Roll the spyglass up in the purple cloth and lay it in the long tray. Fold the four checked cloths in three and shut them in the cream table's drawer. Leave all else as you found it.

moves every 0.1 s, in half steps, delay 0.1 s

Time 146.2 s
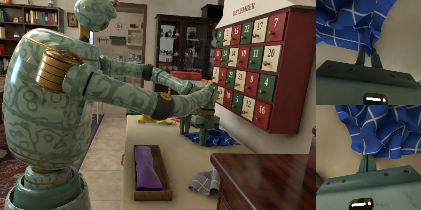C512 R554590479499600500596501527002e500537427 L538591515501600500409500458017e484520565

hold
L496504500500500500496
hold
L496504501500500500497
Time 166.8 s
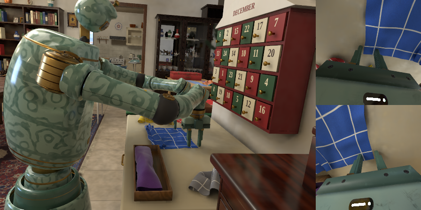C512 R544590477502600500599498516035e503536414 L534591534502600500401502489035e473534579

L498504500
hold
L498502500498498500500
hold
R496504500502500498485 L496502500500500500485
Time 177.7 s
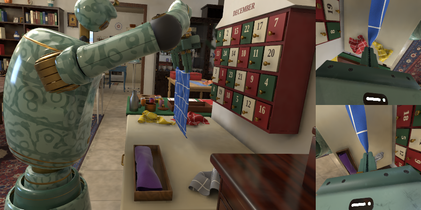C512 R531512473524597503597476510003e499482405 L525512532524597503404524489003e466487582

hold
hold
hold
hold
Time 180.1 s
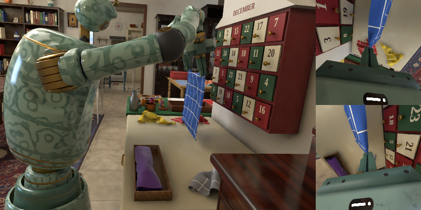C512 R548516475531595504594469511003e502491410 L542516534531595503406532489003e473494577

R500530500 L500532498
R486540498500500500500 L486540496500500500500
R476546497500500504500 L476546497500500504500
R472548497501500506500 L472546497500500504500e512544498
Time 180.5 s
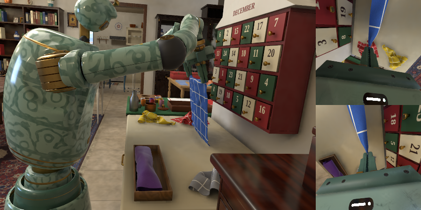C512 R547524475532595504594468511003e503496408 L541524534532595504406532490003e473499580

R468544496 L468546494498500504500
R464544496500500504500 L466544496498500504500
R460540497 L460540495500500504500
R456538495500500504500 L456538495500500504500
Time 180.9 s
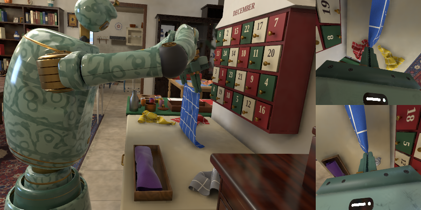C512 R541533474530595504595470511003e504500404 L534534533530595503405530489003e471505584

R454538494 L455538492500500504500
R452538494500500504500 L452540494500500504500
R450538494500500504500e504542497 L450538494500500504500
R448538496499500506500 L450538494500500504500
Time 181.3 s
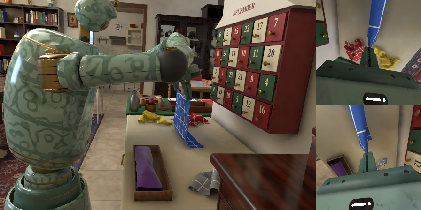C512 R532542473527596503596472511003e504504401 L525542532528596503405528489003e467508588

R450538494 L451538492500500504500
R452538494500500504500 L451538492499500506500
R452536494499500506500 L450536494499500506500
R450536496499498506500 L452536494499500506500
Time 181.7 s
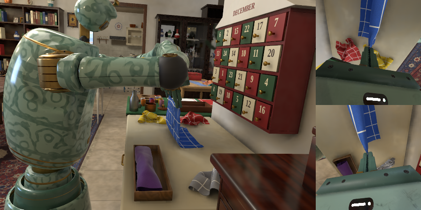C512 R522550472524597503596476511003e504507399 L515550531524597503404525489003e464511591

R450536496499500506500 L452536494499500506500
R450538494499500508500 L451538492499500508500
R450538494499500508500 L451538492499500508500
R450536494499500506500 L450536494499500508500
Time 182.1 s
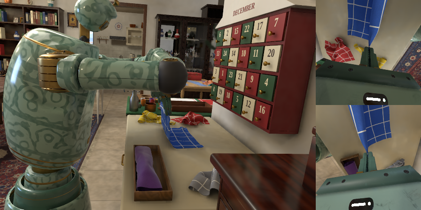C512 R512558471520598502597480511003e504511398 L506558530520598502403520489003e461514593

R452534494499500506500e502544500 L452534494499500506500
R452534496499500508500 L453534492499500506500
R454534496499500508500 L455534492499500508500
R454532496499500508500 L454530494499500508500
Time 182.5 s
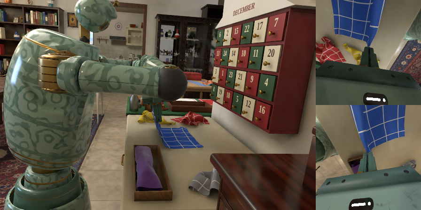C512 R503565470515599502598485511003e505515398 L496565529515599502402515489003e459518595

R454530494499500508500 L454530494499500510500
R456528495501500508500 L459528493499500510500
R460528495501500508500 L461528493499500508500
R464524496499500508500 L465524494499500508500
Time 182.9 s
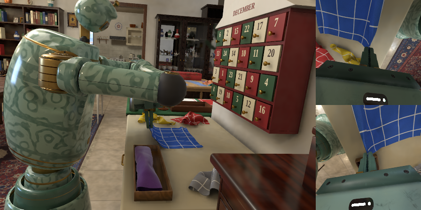C512 R495571468509600502599491511003e505519398 L488571528509600501401509489003e457521596

R472518499499500508500 L472518497499500506500
R482510500 L482512498500500504500
R490506499
R494502499
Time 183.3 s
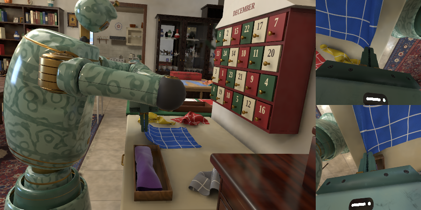C512 R491574468506600501599494511003e505521398 L484574528506600500401506489003e456522596

L496500498
hold
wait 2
R502500502500500504500 L502500500500500504500
R508498503499500506500 L508498501499500508500
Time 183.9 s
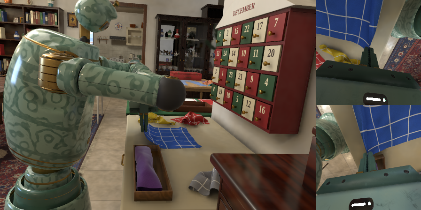C512 R491574468505600501599495511003e504521398 L484574528505600500401505489003e457522596

R516498502499500512500 L518498500499500512500
R524498501498500516500 L526498501498500516500
R530500504498500520500 L530498502498500518500
R530500504498500520500e498526504 L530500504498500520500
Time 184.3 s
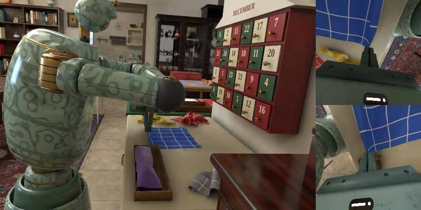C512 R496574469494600500599506511003e504522397 L490573528494600499401494489003e460521594

R528502503498500520500e497526510 L528502503498500520500
R526504503497500522500 L528504501497500522500
R526510503497500522500 L526510501497500522500
R526516503497500522500 L526516503497500522500e536522466
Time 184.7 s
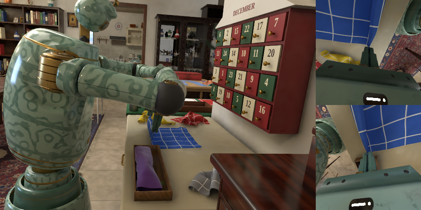C512 R503574469478597498597523511003e504525398 L496574529478597497403477489003e464521590

R524522503497500522500 L524520503497500522500
R522524503497500522500 L522522503497500522500
R520524502497500524500 L520524502497500522500
R516522502497500524500 L518524500497500522500
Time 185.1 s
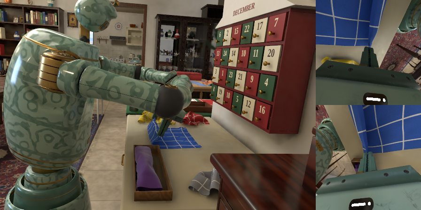C512 R508579470461592496591539511003e504528403 L501579529462592495408461490003e470524585

R514524502497500522500 L518524500497500524500
R514524502497500522500 L516524502497500524500
R512526501495500522500 L512524501497500522500
R508524501496500520500 L508524501498500520500
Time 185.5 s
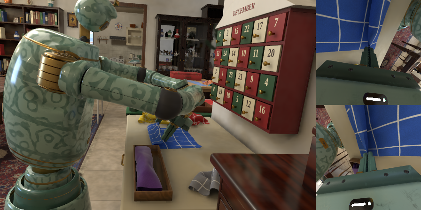C512 R512584471445584494583555510003e504530410 L505584530446584493417445491003e475526578

R502518498498500514500 L506520501498500514500
R500512498499500508500 L502512500499500508500
R498506498500500504500 L498506500
R496502500
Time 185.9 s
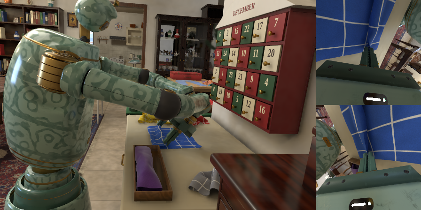C512 R513587471439579493579561509003e504532413 L507587530439579492421439491003e478527574

hold
L496500500502500500500
hold
hold
R500502498 L500502500
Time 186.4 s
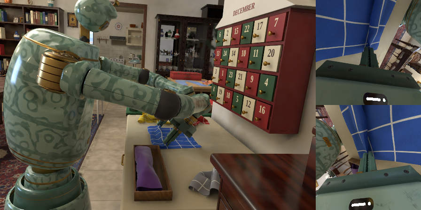C512 R513587471439579493578561509003e503532414 L507587530439579493421439491003e478527574

R504502499 L504502499
L504502499
hold
hold
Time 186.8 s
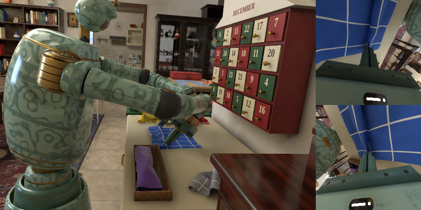C512 R514587471439579493578561509003e503532415 L508587530439579493421439491003e479527573

hold
hold
R496502498500500500511 L496502500500500500511
hold
R494500499
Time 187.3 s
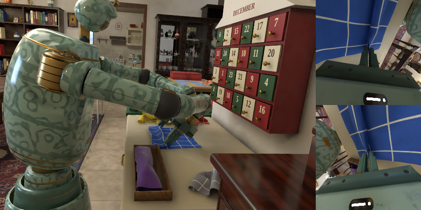C512 R515587471439579494578561509014e503532415 L508587530439579493421439491014e479528573

hold
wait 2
R498502498500500498500 L498500500500500498500
R502502498501500494500 L502500500500500496500
R510500499501500490500 L510500503501500492500
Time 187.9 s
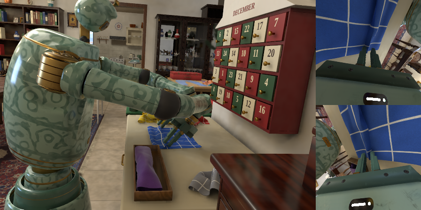C512 R515587471439579493579561509014e503532415 L508587530440579493421439491014e479528573

R516498502501500488500 L516500504501500488500
R520498502502500486500 L520500502502500486500
R522498503502500484500 L522498503502500484500
R526496501502500480500 L526496503502500480500
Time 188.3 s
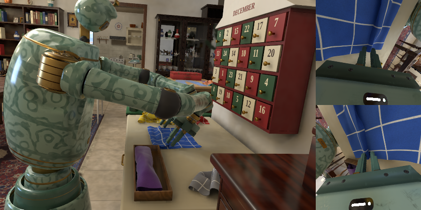C512 R519587471447584494584554510014e504531415 L513587531447584494416446490014e478527573

R528492503503500476500 L530492504503500476500
R530484504503500472500 L532484502503500472500
R533478506504500470500 L536478504504500470500
R537480507504500470500 L538480505504500468500
